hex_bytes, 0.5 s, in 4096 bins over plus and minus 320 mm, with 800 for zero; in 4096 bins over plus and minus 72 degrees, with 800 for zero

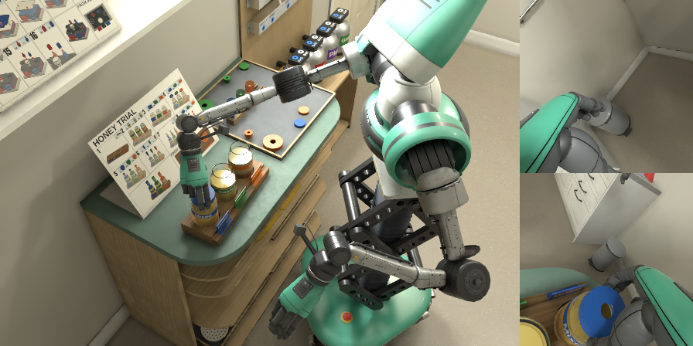R -175 1143 937, -1 100 0, 20 0 -98, 64, tips 15 9 124, 25 88 125, 7 88 125, -10 40 63, -21 39 57. L 71 1114 550, 1 100 -1, 79 0 61, 96, tips 15 12 123, 21 -106 124, 4 -106 125, -12 -107 122, -28 -104 102. Base. Camera 2083, 0 74 67, 100 1 0

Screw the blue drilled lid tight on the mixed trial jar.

801803846800804A4D7C980E8047FF8008008008008008008018067E87FF8027EA800800800800800800000800800800800800800800800800800800800800800800800800800
